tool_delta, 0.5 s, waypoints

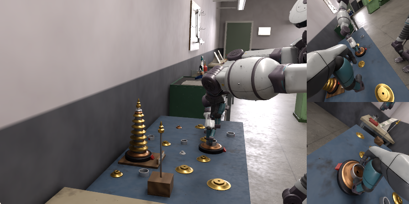R 333 560 1527, -1 100 -3, -28 -3 -96, 32, tips 23 22 139, 24 94 140, 9 55 79. L 280 359 1192, 1 100 2, -16 3 -99, 28, tips 24 -24 133, 24 -92 135, 9 -54 93. Base. Camera 603, 0 21 98, 100 -1 0

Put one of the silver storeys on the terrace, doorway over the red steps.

R500500503500500506485t501507499i501493498m500502500 L500500500500500500501t500500500i500501500m499500500 B501500500
